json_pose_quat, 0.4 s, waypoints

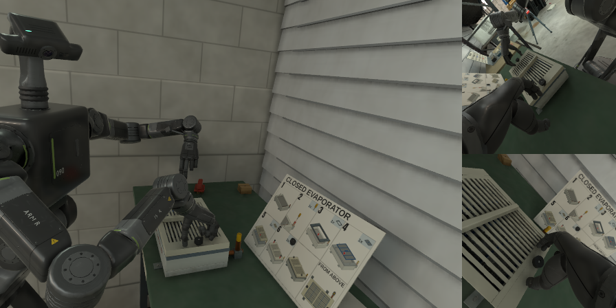R 454 4 108, 0 1 -100, 82 58 1, 70, tips 15 4 125, 24 89 125, 7 90 125, -10 40 65, -22 39 59. L 348 397 168, 0 0 -100, -6 100 0, 53, tips 15 -13 124, 24 -81 125, 7 -81 125, -10 -40 66, -21 -39 59. Base. Camera 506 -767 609, 3 96 -27, 99 0 10
{"right": {"position": [0.454, 0.004, 0.108], "rotation": [0.001, -0.460, -0.888, -0.005], "gripper": 0.070, "thumb": [0.015, 0.004, 0.125], "index": [0.024, 0.089, 0.125], "middle": [0.007, 0.090, 0.125], "ring": [-0.010, 0.040, 0.065], "little": [-0.022, 0.039, 0.059]}, "left": {"position": [0.348, 0.397, 0.168], "rotation": [0.000, -0.032, 0.999, 0.001], "gripper": 0.053, "thumb": [0.015, -0.013, 0.124], "index": [0.024, -0.081, 0.125], "middle": [0.007, -0.081, 0.125], "ring": [-0.010, -0.040, 0.066], "little": [-0.021, -0.039, 0.059]}, "base": [0.000, 0.000, 0.000]}

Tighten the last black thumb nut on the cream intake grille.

{"right": {"position": [0.456, -0.005, 0.135], "rotation": [-0.003, -0.471, -0.882, -0.003], "thumb": [0.014, 0.004, 0.125], "middle": [0.006, 0.090, 0.125], "ring": [-0.010, 0.040, 0.066], "little": [-0.021, 0.039, 0.059]}, "left": {"thumb": [0.015, -0.012, 0.125], "index": [0.024, -0.082, 0.125]}}
